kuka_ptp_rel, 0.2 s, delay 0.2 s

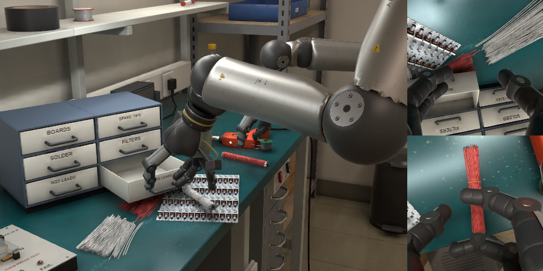R joints 2 13 -6 98 -39 -79 150, 517 -245 71, 30 -7 -95, -22 -97 1, 53, tips 0 -36 145, 23 -5 136, 0 34 147, -23 -20 112. L joints 11 29 -29 103 -45 -64 -43, 539 179 105, 47 -5 -88, 50 84 22, 50, tips 0 35 145, 23 -96 134, 0 -33 146, -23 -39 147. Torso joints 859. Camera 86 1015 500, 39 -87 -30, -91 -41 -1

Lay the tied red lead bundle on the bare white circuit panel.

R: PTP_REL {A1 0.69, A2 1.03, A3 -2.28, A4 -2.54, A5 2.55, A6 2.43, A7 -0.50}
R: GRIP(52.7)
L: PTP_REL {A1 -0.05, A2 0.04, A3 0.01, A4 0.09, A5 0.02, A6 -0.01, A7 0.02}
L: GRIP(49.9)
